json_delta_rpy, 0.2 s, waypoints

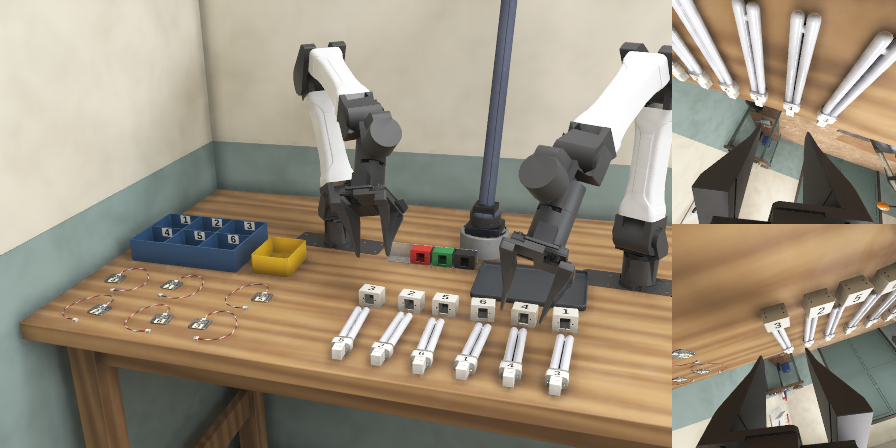R 275 -139 94, 64 17 -75, -8 98 16, 53. L 401 150 89, 62 -18 -76, 5 98 -20, 56. Camera 1420 314 623, -85 -39 -36, -40 91 -4

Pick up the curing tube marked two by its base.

{"right": {"position": {"x": -32.7, "y": 65.9, "z": -10.5}, "rotation": {"roll": -8.1, "pitch": 2.3, "yaw": -1.1}}, "left": {"position": {"x": 34.0, "y": -81.9, "z": -1.8}, "rotation": {"roll": 9.6, "pitch": 1.0, "yaw": 1.3}}}
